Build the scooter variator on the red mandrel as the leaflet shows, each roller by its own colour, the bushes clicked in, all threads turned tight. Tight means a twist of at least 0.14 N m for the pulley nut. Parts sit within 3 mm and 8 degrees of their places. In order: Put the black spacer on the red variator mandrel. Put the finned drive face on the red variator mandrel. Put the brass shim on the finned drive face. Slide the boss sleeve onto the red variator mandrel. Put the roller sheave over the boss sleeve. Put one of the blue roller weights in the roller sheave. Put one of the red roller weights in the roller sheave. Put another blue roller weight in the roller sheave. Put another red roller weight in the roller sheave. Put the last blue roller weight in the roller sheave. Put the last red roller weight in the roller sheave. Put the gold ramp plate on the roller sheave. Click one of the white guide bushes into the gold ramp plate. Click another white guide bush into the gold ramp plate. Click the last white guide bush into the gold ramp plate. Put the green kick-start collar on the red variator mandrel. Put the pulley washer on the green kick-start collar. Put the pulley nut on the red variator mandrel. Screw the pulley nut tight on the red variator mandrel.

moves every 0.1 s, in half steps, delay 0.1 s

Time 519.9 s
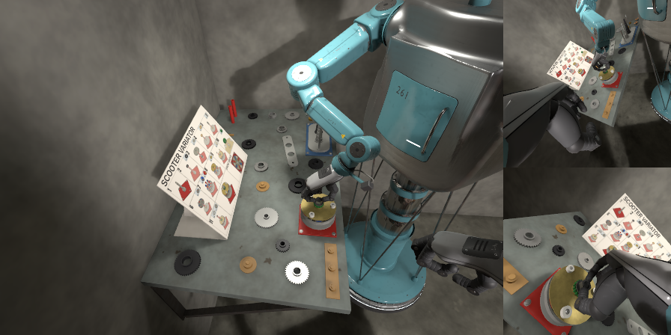C543 R534663383500600500404500526007t518531607i519561608m507545563e532596441 L569618303500600500572500430014t517473606i517432608m506456574e655569285

R502500499500536500500
hold
hold
hold
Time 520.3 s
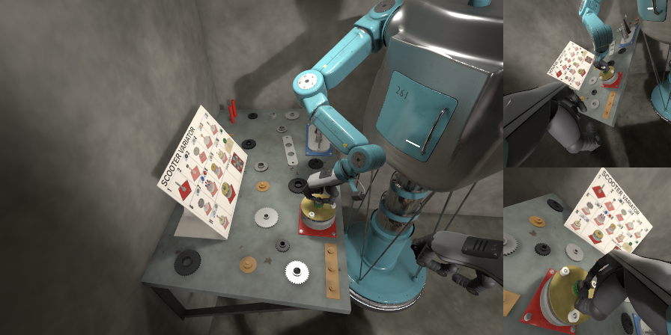C543 R534663383500600500409500541007t518531607i519561608m507545563e534598439 L569618303500600500572500430014t517473606i517432608m506456574e655569285

hold
R499500498498496501500t500505497i501493496
R499500498498492501500t500502499i500498499
R499500498500488500500t500499500i500501500
R499500498500480500500t500498500i500501500
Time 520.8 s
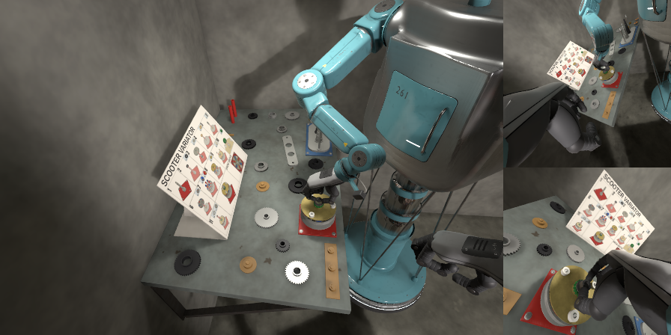C543 R534663383499600500407500536007t519531607i518562608m507545563e533598439 L569618303500600500572500430014t517473606i517432608m506456574e655569285

R497500499500464500500t500497500i500502500
R497500499500444500500t500497501i500503500e473470530
R498500501500422500500t499496500i499506500m500499502
R497500499500406500500t499498499i499504499m500499506e462452556
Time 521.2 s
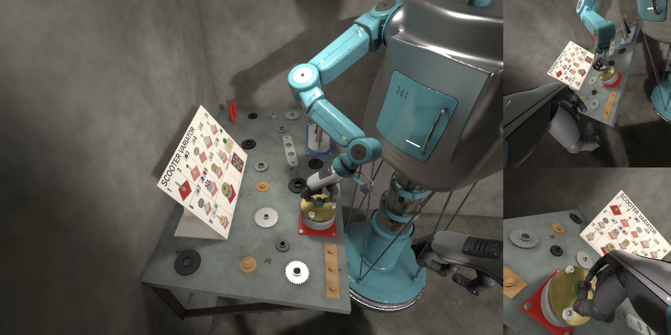C543 R533663382499600500400499498013t518527607i518565609m507544563e528593445 L569618303500600500572500430014t517473606i517432608m506456574e655569285

R497500499499400498500t499499499m500498507
R497500499499398498500m500499507e467446562
R499500498500396500500m500500505
R499500498500396500500m500501504e479442547
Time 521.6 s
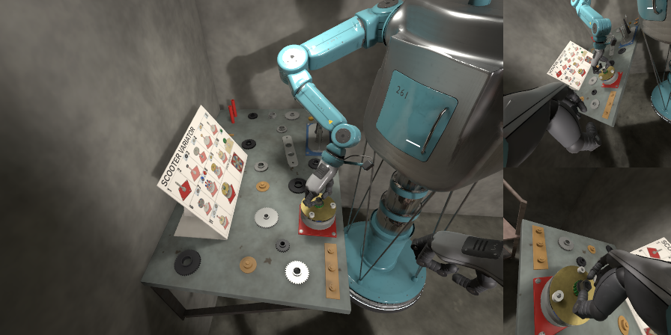C543 R533663382500600500428500431014t517526606i517567608m507543572e521582458 L569618303500600500572500430014t517473606i517432608m506456574e655569285

R501500497499396498500
R500500496499396498500e493422495
R501500497501396497500
R500498496500402500500
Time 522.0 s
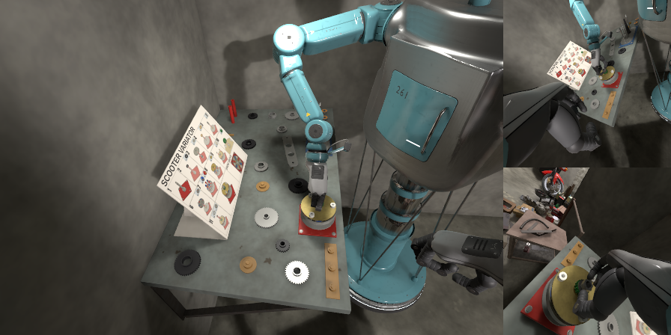C543 R534664382500600500495500400014t517526606i517568608m507544574e520566457 L569617303500600500572500430014t517473606i517432608m506456574e655569285

R496496493498428501500
R498496496499454498500e515474456
R500498500501466497500
R501502502502470499500e504504486
